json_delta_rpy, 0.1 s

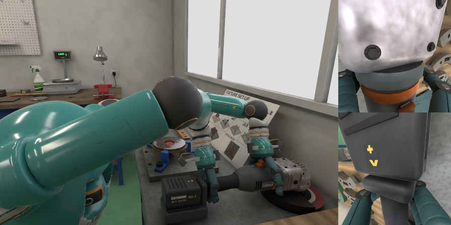R 463 57 50, 21 -40 -89, -26 85 -45, 0, tips 0 -8 143, 12 -4 142, -12 -2 144. L 627 114 64, 10 -40 -91, 27 -87 42, 108, tips 0 63 146, 12 -62 147, -12 -62 147. Base. Camera 413 -489 455, -13 96 -26, 99 13 -1

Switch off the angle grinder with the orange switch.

{"left": {"position": {"x": -1.5, "y": 3.8, "z": 8.2}}}
